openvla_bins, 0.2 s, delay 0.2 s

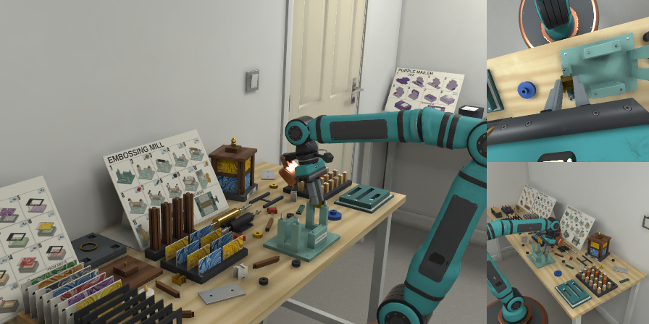R 233 118 1711, 23 96 13, -59 24 -77, 21. Base. Camera 756, 2 -95 -31

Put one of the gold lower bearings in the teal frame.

128 141 132 128 128 128 0 128 128 128
